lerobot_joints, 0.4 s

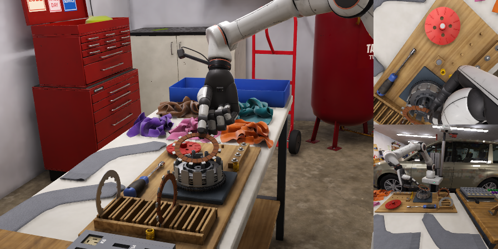R joints 8 39 72 -7 104 21, 649 92 149, -37 85 -38, 13 -35 -93, 0, tips 22 57 176, 23 76 178, 9 64 89, -15 61 80, -31 60 72. Torso joints 453. Base. Camera 11 933 506, 61 -74 -30, -78 -63 -4
{"j1.pos": 7.7, "j2.pos": 39.4, "j3.pos": 72.5, "j4.pos": -6.9, "j5.pos": 104.3, "j6.pos": 21.1, "grip.pos": 0, "thumb_x.pos": 21.6, "thumb_y.pos": 57.4, "thumb_z.pos": 176.0, "index_x.pos": 23.3, "index_y.pos": 75.6, "index_z.pos": 177.5, "middle_x.pos": 9.3, "middle_y.pos": 64.2, "middle_z.pos": 89.2, "ring_x.pos": -14.5, "ring_y.pos": 60.5, "ring_z.pos": 79.8, "little_x.pos": -31.4, "little_y.pos": 59.7, "little_z.pos": 72.2, "t1.pos": 453.2, "forward.pos": 0.0, "left.pos": 0.0, "turn_left.pos": 0.0}

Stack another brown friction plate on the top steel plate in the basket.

{"j1.pos": 9.5, "j2.pos": 41.1, "j3.pos": 72.1, "j4.pos": -6.0, "j5.pos": 106.6, "j6.pos": 21.9, "grip.pos": 0, "thumb_x.pos": 23.6, "thumb_y.pos": 73.9, "thumb_z.pos": 169.9, "index_x.pos": 26.2, "index_y.pos": 58.6, "index_z.pos": 170.7, "middle_x.pos": 9.3, "middle_y.pos": 64.1, "middle_z.pos": 88.9, "ring_x.pos": -14.7, "ring_y.pos": 60.1, "ring_z.pos": 80.4, "little_x.pos": -30.9, "little_y.pos": 59.7, "little_z.pos": 72.1, "t1.pos": 453.3, "forward.pos": 0.0, "left.pos": -0.1, "turn_left.pos": 0.0}
